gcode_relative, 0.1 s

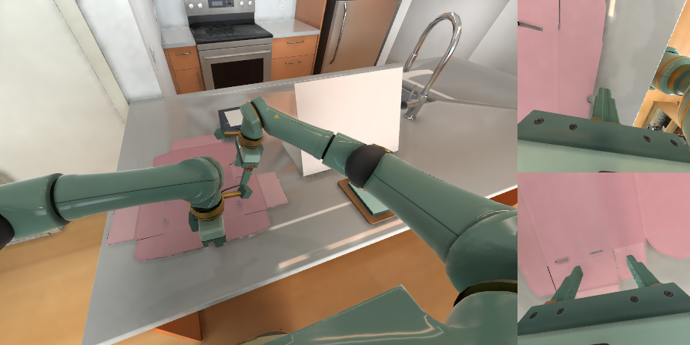R 562 -110 49, 2 25 -97, 100 -8 0, 80. L 358 2 42, -13 1 -99, -99 6 13, 0. Base. Camera 125 -25 522, 65 -22 -73, -32 -95 0

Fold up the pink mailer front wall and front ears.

T1 G91 G1 X0.7 Y1.5 Z-9.3
T2 G91 G1 X-0.3 Y-0.5 Z-10.7 A0.1 B0.2 C0.3 S0.1
